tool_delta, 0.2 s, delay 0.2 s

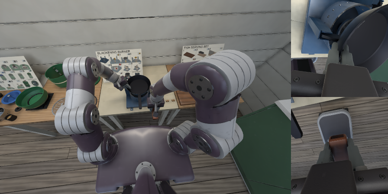R 57 594 264, -1 100 0, 99 1 11, 33. L -139 641 474, 46 88 15, 84 -48 25, 9. Base. Camera 809, 0 86 52, 100 0 0

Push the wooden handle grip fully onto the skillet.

R498491503500500500467 L500500500498500500491 B500500500
